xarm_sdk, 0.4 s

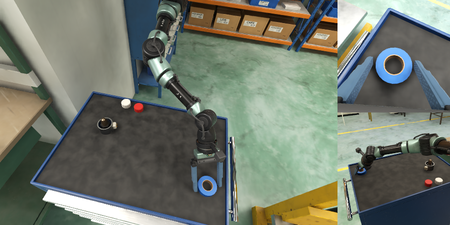R 674 262 18, 58 24 -78, 39 -92 0, 80. Camera 884 123 651, -62 -8 -78, -20 98 6
arm.set_servo_cartesian([673.7, 262.2, 18.2, 179.9, -39.0, 23.0])
arm.set_gripper_position(850)

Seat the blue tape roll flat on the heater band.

arm.set_servo_cartesian([674.3, 262.1, 17.7, 179.9, -39.0, 23.0])
arm.set_gripper_position(425)
